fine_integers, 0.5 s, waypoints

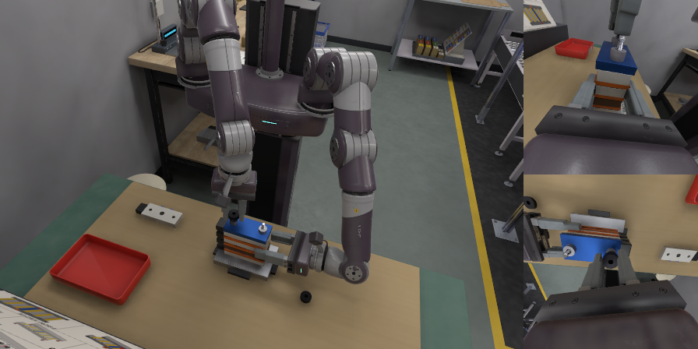R 425 79 174, 0 -1 -100, 29 -96 1, 27. L 425 159 93, 0 -99 -11, -100 0 0, 52. Base. Camera 926 283 784, -72 -21 -66, -32 94 6
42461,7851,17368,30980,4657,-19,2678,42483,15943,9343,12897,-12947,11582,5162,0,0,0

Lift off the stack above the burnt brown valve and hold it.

42540,7805,17977,30771,6287,-50,2,42508,15916,9334,12901,-12932,11587,4161,-2,0,1
